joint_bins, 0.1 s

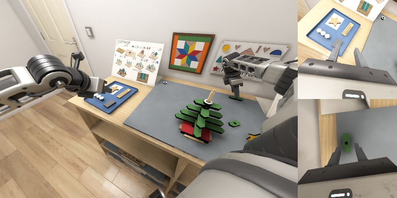R joints 95 84 -105 56 -112 94 111, 260 -738 56, -38 -32 -87, -65 76 1, 44. L joints 85 21 -78 99 -121 65 41, 524 -61 159, 53 -47 -70, -66 -75 0, 44. Torso joints 370. Base. Head -31 39. Camera 113 -44 404, 66 -40 -63, -52 -86 0

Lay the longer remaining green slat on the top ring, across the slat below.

125 125 128 117 132 127 127 101 128 128 128 128 128 128 128 101 128 128 128 128 128 128
